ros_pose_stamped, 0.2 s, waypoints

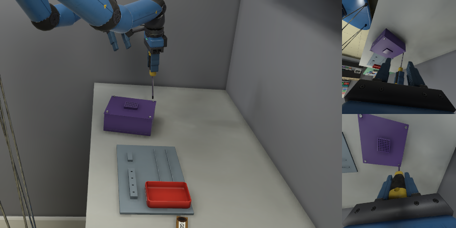R 631 150 221, 12 9 -99, 23 97 12, 31. L 588 329 247, 11 -59 -80, 99 7 9, 44. Base. Camera -185 -1236 735, 51 76 -40, 85 -51 11
right_pose: {position: {x: 0.6314, y: 0.1501, z: 0.2211}, orientation: {x: 0.117, y: 0.990, z: 0.052, w: 0.057}}
right_gripper: {position: 0.0315}
left_pose: {position: {x: 0.5878, y: 0.3290, z: 0.2466}, orientation: {x: 0.657, y: 0.685, z: -0.181, w: 0.257}}
left_gripper: {position: 0.0442}
base: {forward: 0.0000, left: 0.0000, turn_left: 0.000}

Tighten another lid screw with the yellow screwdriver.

right_pose: {position: {x: 0.6319, y: 0.1484, z: 0.2205}, orientation: {x: -0.137, y: 0.988, z: 0.034, w: 0.069}}
right_gripper: {position: 0.0000}
base: {forward: 0.0000, left: 0.0001, turn_left: 0.000}
